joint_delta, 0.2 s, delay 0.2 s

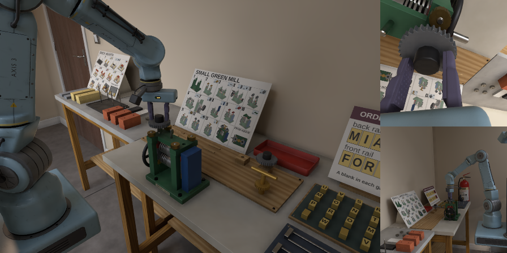R joints 45 9 37 120 -23 62 -59, 425 -75 1071, 0 1 -100, -61 79 1, 38. Torso joints 518. Base. Camera 0 -670 1369, 64 64 -42, 71 -71 -1

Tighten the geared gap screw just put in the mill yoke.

R559499541506495499042500 B500500500
